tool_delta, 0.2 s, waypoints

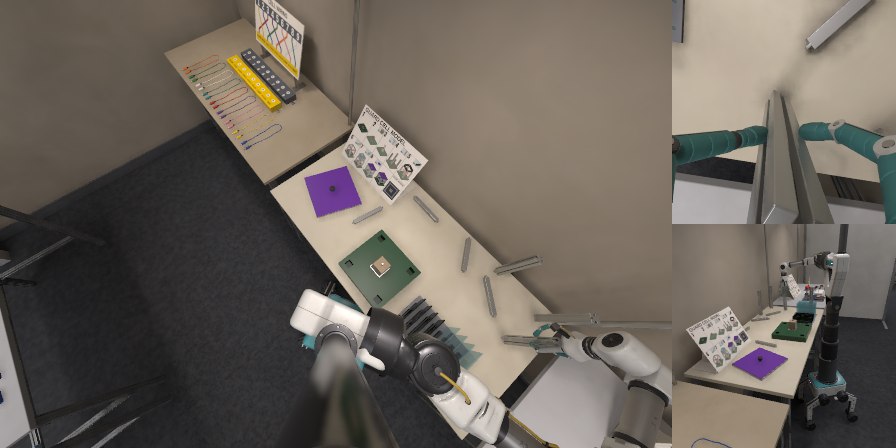R 730 981 -80, 0 100 -1, 95 0 31, 30, tips 0 -21 198, 20 10 202, -18 11 201. Base. Head 24 69. Camera 1997, -1 93 36, 100 1 0

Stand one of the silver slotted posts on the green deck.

R504497468500500500485t500509498i482492495m518492494
